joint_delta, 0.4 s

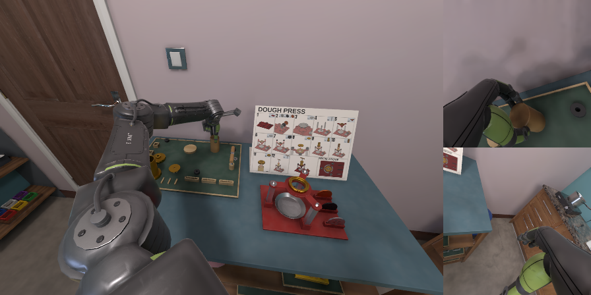R joints 61 69 -35 127 -111 95 -133, 423 -294 251, 0 0 -100, 100 0 0, 96, tips 15 -12 123, 21 106 124, 4 106 125, -13 107 122, -28 104 102. L joints 95 74 -109 73 60 -62 73, 492 634 90, -1 -1 -100, -46 -89 1, 40, tips 15 -18 124, 24 -73 125, 6 -73 125, -10 -43 56, -22 -42 51. Torso joints 413. Base. Head 51 38. Camera 77 68 575, 50 61 -62, 77 -63 0

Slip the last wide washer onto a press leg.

L499500500498501501499511t500507500i500493500m500493500r500500501l500500500 B500500500
